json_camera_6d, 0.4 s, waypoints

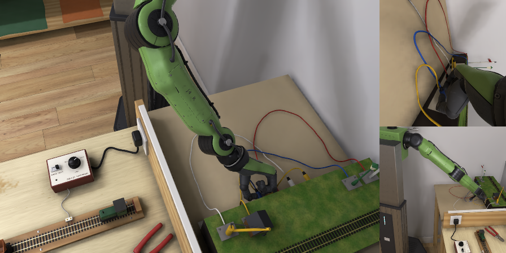R 185 188 852, 18 95 26, 90 -26 34, 3, tips 19 33 106, 18 59 107, 6 43 70, -10 42 61. Base. Camera 841, 7 -55 -83
{"arm": {"position": [0.185, 0.188, 0.852], "rotation": [-0.387, -0.176, 0.905, 0.905, -0.263, 0.335], "gripper": 0.003, "thumb": [0.019, 0.033, 0.106], "index": [0.018, 0.059, 0.107], "middle": [0.006, 0.043, 0.070], "ring": [-0.010, 0.042, 0.061]}, "base": [0.000, 0.000, 0.000]}

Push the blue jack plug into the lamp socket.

{"arm": {"position": [0.190, 0.172, 0.843], "rotation": [-0.438, -0.195, 0.878, 0.889, -0.241, 0.390], "gripper": 0.014, "thumb": [0.017, 0.026, 0.107], "index": [0.017, 0.068, 0.108], "middle": [0.006, 0.043, 0.074], "ring": [-0.010, 0.040, 0.066]}, "base": [0.000, 0.000, 0.000]}
